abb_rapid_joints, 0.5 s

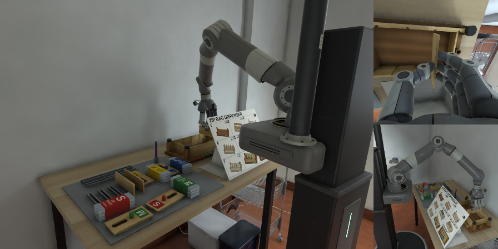R joints -20 53 -42 88 16 58 36, 678 -124 146, 2 -16 -99, 17 -97 16, 0, tips 0 -14 175, 30 10 178, 0 10 178, -30 9 178. Torso joints 763. Base. Camera -404 749 493, 81 -54 -24, -55 -84 2
MoveAbsJ [-20.2,53.0,-41.8,87.6,16.0,58.0,36.2], vmax, fine, tool0;
g_MoveTo 0.0;
Set_thumb [0.0,-13.8,175.3];
Set_index [30.3,10.3,177.5];
Set_middle [0.0,9.5,178.0];
Set_ring [-30.3,9.1,177.8];
Set_torso [763.5];
Set_base [0.0,0.0,0.0];

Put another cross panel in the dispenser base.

MoveAbsJ [-20.1,53.1,-42.0,87.8,16.7,57.4,35.8], vmax, fine, tool0;
Set_thumb [0.0,7.9,164.6];
Set_index [30.3,-0.7,172.5];
Set_middle [0.0,-3.3,172.5];
Set_ring [-30.3,-1.9,173.8];
